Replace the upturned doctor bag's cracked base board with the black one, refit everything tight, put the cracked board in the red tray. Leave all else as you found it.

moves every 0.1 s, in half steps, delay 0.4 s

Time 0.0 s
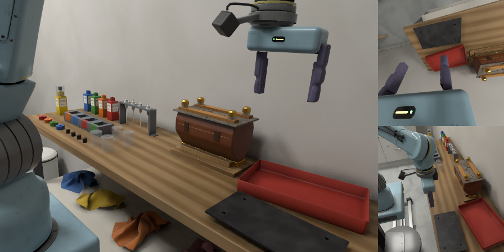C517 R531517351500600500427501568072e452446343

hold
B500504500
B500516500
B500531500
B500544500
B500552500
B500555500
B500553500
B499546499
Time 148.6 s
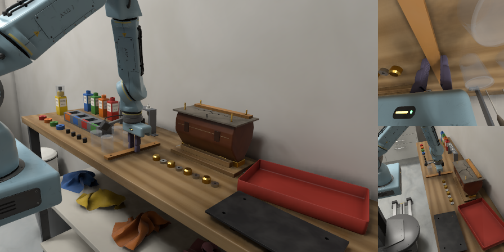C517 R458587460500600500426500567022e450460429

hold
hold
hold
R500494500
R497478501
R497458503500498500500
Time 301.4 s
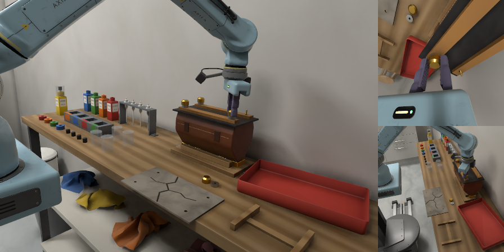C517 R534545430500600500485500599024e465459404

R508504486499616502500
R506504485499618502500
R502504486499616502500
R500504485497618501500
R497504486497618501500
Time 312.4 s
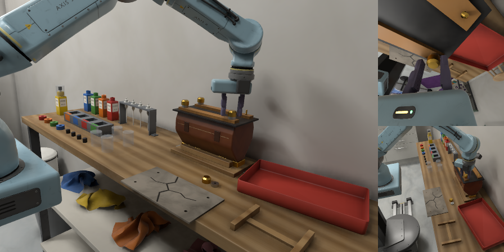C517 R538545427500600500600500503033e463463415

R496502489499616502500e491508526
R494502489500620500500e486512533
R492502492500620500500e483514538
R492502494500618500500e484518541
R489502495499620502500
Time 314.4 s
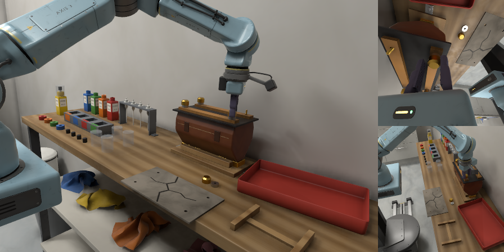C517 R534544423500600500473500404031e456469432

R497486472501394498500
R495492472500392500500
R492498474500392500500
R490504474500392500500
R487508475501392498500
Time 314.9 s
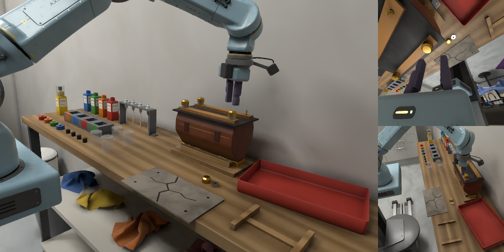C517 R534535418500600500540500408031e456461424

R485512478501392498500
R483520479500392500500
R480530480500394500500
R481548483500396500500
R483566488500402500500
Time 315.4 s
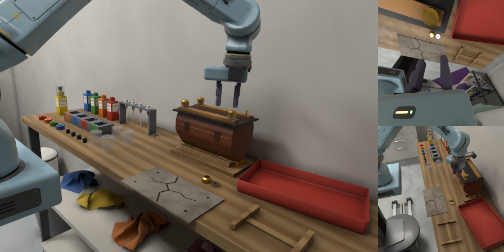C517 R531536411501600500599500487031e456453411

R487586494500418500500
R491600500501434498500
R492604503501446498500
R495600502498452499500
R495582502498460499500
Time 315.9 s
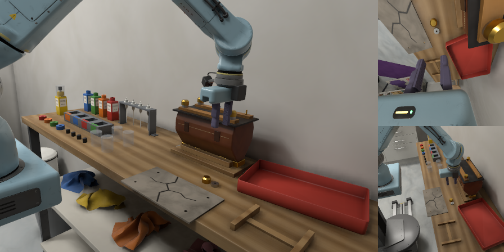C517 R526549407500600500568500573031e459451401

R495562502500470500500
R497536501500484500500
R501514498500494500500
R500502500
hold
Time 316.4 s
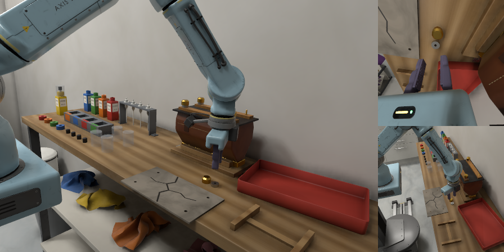C517 R525573408500600500530500596031e470462399

hold
hold
hold
hold
hold
R500518500
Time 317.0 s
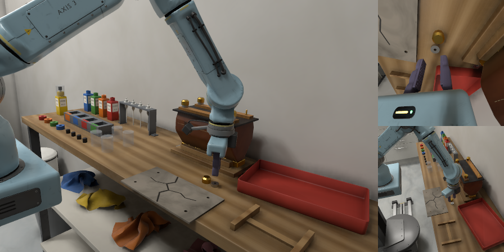C517 R524578408500600500522500597031e472464399

R500538500
R500548496
R499544493
R500526496
hold
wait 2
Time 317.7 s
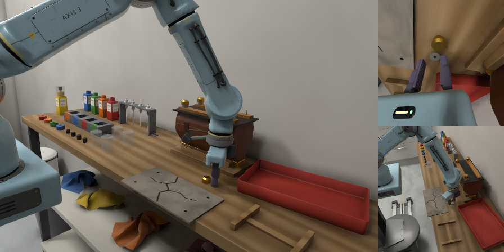C517 R524586407500600500522500597031e475468399

R500500500500500500468
hold
hold
hold
hold
hold
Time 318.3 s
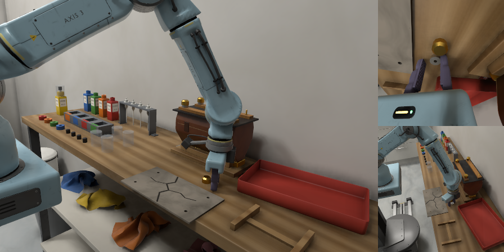C517 R524588407500600500522500597029e477471399

hold
R500494500
R500484500500498500500
R498460499500490500500
R498436499500480500500
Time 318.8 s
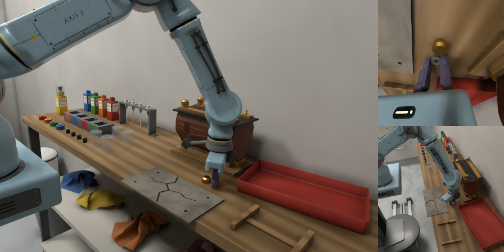C517 R524588407500600500522500597018e477471399

R498412499500474500500e466444474
R496402498500470500500
R496396500500468500500
R497396503500468500500
R500396504500468500500
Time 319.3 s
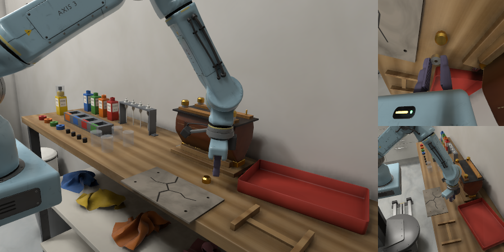C517 R524577407500600500512500599018e473465397

R503402508500466500500
R514410528500462500500
R529424548500460500500
R542454569500460500500
R550480581500464500500
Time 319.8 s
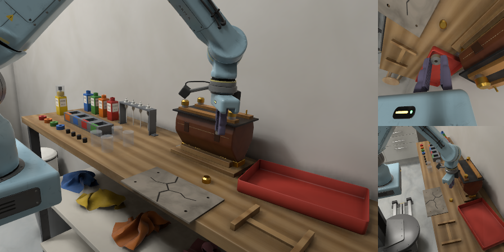C517 R524549407501600500482500598018e461450391

R556494588500466500500
R554500585500468500500
R553504584502470501500
R549508578502472501500
R535514555501476498500
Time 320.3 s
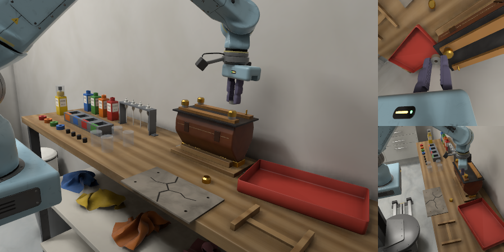C517 R534535424500600500449500586018e462451394

R520520533501482498500
R510512513501490498500
hold
hold
hold
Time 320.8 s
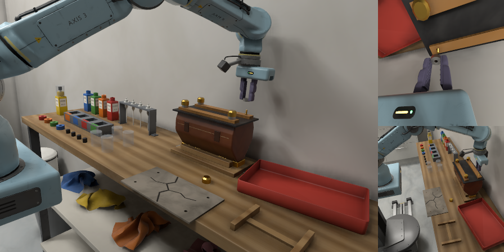C517 R546537442500600500428500569018e473469406

hold
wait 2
R498516499
R499528497
R501530498
R500522500
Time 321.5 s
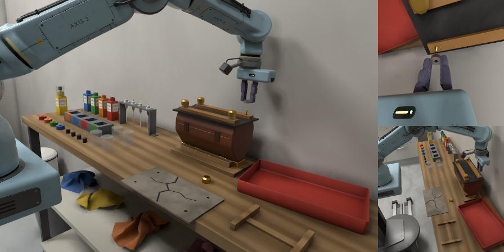C517 R547538443500600500426500567018e475472407

hold
R500502500
hold
hold
R500510500
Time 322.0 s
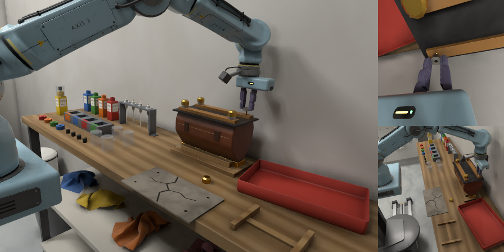C517 R546544443500600500426500567018e476473407

R500518500
R500514500
hold
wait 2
R500502500500500500515
hold
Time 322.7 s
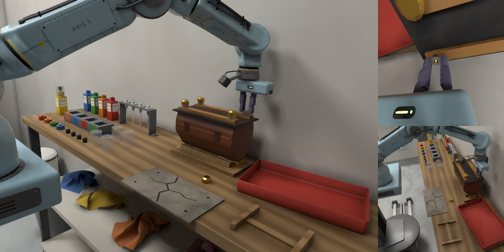C517 R546547443500600500426500567018e476474407

hold
hold
hold
hold
R497490501
R497472503
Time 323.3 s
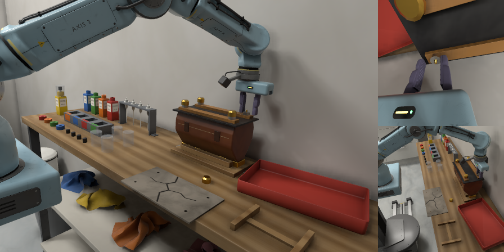C517 R546547443500600500426500567033e476474407

R489454495500490500500
R478444480500470500500
R459454458500456500500
R443476440500452500500
R433492429500452500500
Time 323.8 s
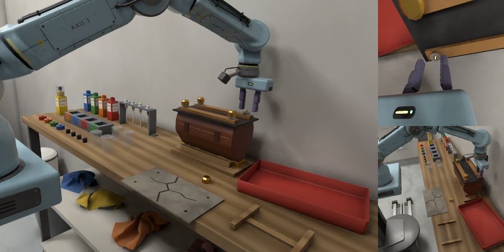C517 R546544443500600500426500567033e475473407

R426498420500450500500
R422504414500446500500
R424516414500442500500e455452428
R433538423499438502500
R453568442499434502500
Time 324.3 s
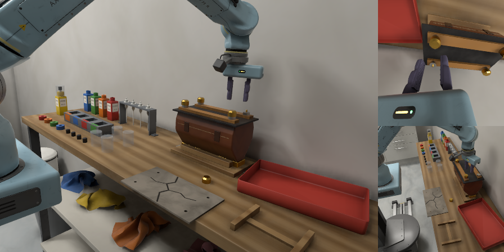C517 R532535429500600500405500531033e466456395

R473592462500434500500
R490608478500440500500
R500610489500446500500
R504606495500450500500
R502596495500454500500
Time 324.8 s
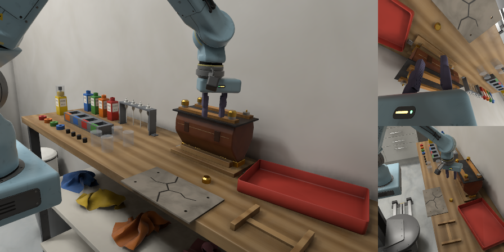C517 R515546410500600500404500473033e457445378

R504574495500466500500
R503548497501478498500
R502520501501490498500
R500504500
hold
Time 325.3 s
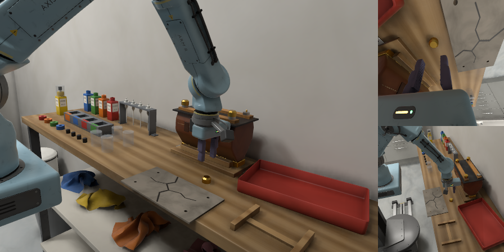C517 R514574407499600500427500431033e471459376

hold
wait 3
R503520499
R508540497
R509548500
R505542502
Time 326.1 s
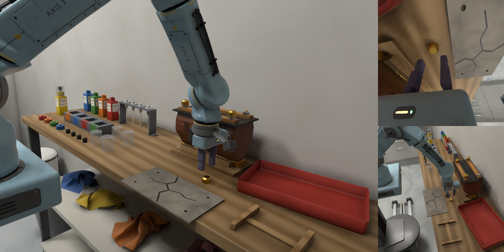C517 R515578407500600500432500426033e474463376

R501526503
hold
hold
hold
R500500500500500500467
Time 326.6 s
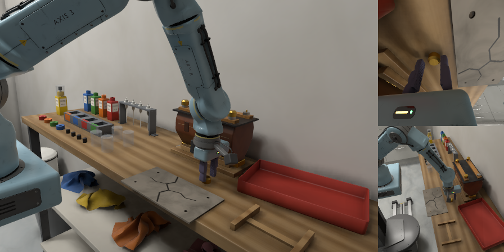C517 R516587407500600500432500426033e479469378

hold
hold
hold
hold
hold
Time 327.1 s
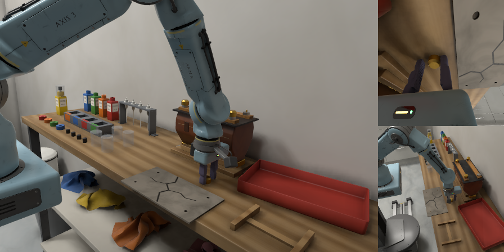C517 R516588407500600500432500426033e479470378

R500498500
R500494500
R500484500500498500500
R500460500500492500500
R500434500500488500500
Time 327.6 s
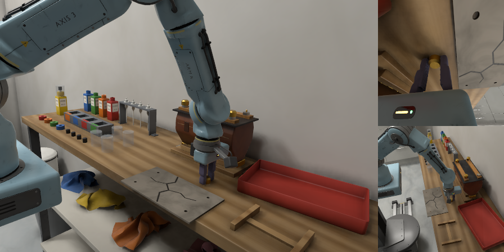C517 R516588407500600500432500426023e479470378

R500412500500484500500
R501400498500480500500
R501398498500480500500
R503398499499480502500
R504398502499478502500
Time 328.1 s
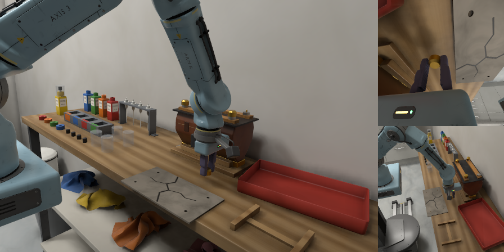C517 R516582407500600500435500424023e476464376

R508402508500478500500
R523412523500476500500
R540426539500474500500
R558452558500474500500
R565476570500478500500
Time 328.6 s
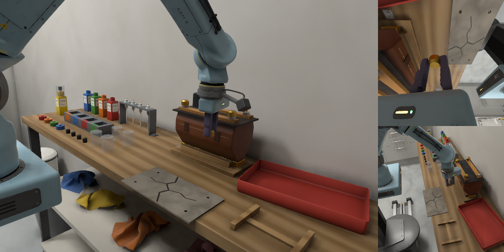C517 R517552407500600500452500412023e463451370

R571494577500478500500
R571500577500478500500
R569502572500480500500
R566504568500482500500
R549510552501484498500
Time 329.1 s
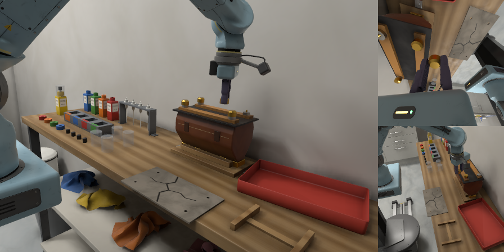C517 R529535419500600500474500404023e466453375

R530514531501488498500
R514510513
hold
hold
hold
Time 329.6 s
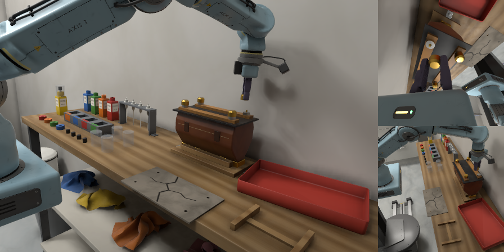C517 R546536437500600500492500400023e479472392

hold
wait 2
R503518499
R505536498
R504538500
R500528500
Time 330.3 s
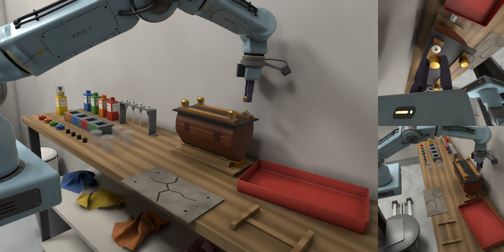C517 R548537439500600500494500400023e480474394

R498516499500504500500
R500506500500514500500
R496502498500546500500
R494502499500578500500e496490500
R493502501499596502500
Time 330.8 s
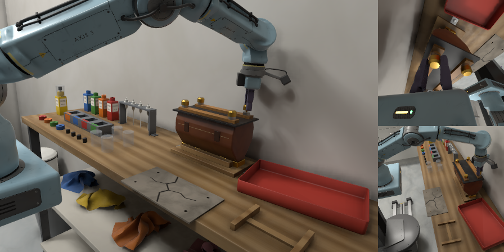C517 R549544438500600500494500400023e482477394

R492502503499600502500
R493502506498602499500
R495502507497602501500
R497502507499602502500
R500502509499604502500
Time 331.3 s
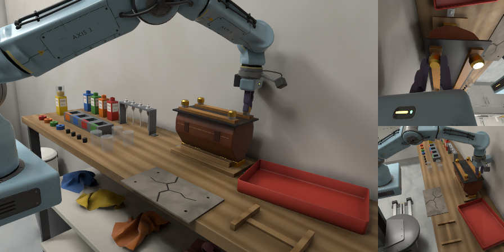C517 R547545439500600501445500416023e481475394

R500504509497606501500
R505504509497608501500e495504522
R507504510499608502500
R508504508499608502500
R510504507499608502500
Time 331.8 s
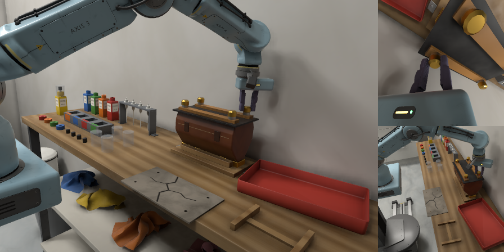C517 R545545441500600501401500487023e478473400

R511504505499610502500
R514504502500612500500
R513504499500612500500
R514504497499612502500
R513504495499614502500
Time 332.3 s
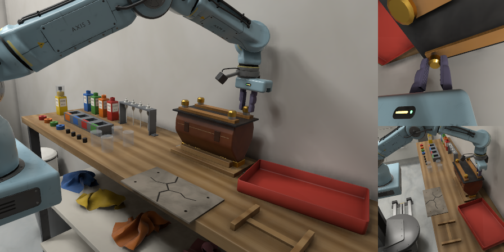C517 R546545444500600500445500583023e476474406

R512504492499612502500
R510504491497596501500
R508504492497554501500
R504504495500518500500
R502504496500502500500
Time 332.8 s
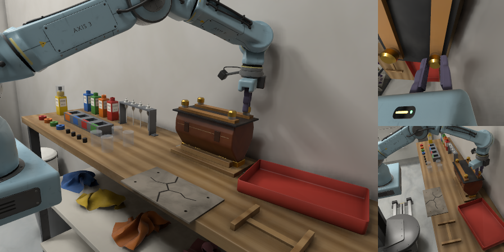C517 R549545444500600501546499589023e475477412

hold
R503504497500498500510
R505502498500494500500
R505502498500478500500
R498498505500438500500
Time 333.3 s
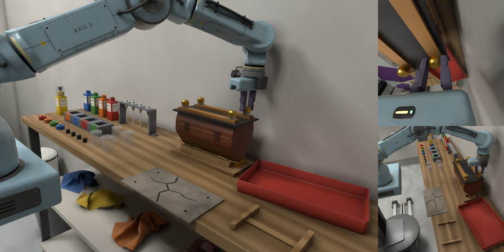C517 R550545444500600500580500560023e475479415

R491498511501404498500
R490500509501392498500e502488481
R488500503501388498500e503486477
R485500500500388500500e501484478
R485500500500390500500e499486478
